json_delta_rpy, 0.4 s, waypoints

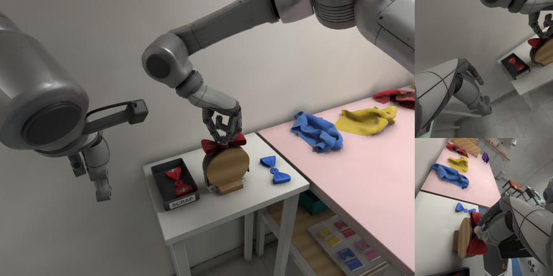R 597 -94 170, 0 -1 -100, -56 -83 0, 6, tips 16 37 134, 26 63 135, 6 55 134, -11 47 60. L 506 188 237, 0 0 -100, -100 7 0, 19, tips 16 -26 122, 17 -75 123, 7 -47 80, -11 -43 71. Base. Camera 146 166 520, 75 -36 -56, -48 -88 -7

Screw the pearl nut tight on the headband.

{"right": {"position": {"x": 2.4, "y": -0.2, "z": -1.9}, "rotation": {"roll": 0.4, "pitch": 0.1, "yaw": -50.9}, "grip": 0.00, "thumb": {"thumb_x": -1.0, "thumb_y": 14.2, "thumb_z": -4.1}, "index": {"index_x": -2.0, "index_y": -9.8, "index_z": -3.3}, "middle": {"middle_x": -0.2, "middle_y": -2.2, "middle_z": -2.2}, "ring": {"ring_x": 0.0, "ring_y": -0.6, "ring_z": 0.1}}, "left": {"position": {"x": 0.0, "y": 0.0, "z": -0.1}, "thumb": {"thumb_x": 0.0, "thumb_y": -0.4, "thumb_z": 0.0}, "index": {"index_x": -0.1, "index_y": 0.0, "index_z": 0.0}, "middle": {"middle_x": 0.0, "middle_y": 0.0, "middle_z": 0.1}, "ring": {"ring_x": 0.0, "ring_y": -0.3, "ring_z": -0.2}}, "base": {"forward": 0.1, "left": 0.0, "turn_left": 0.0}}
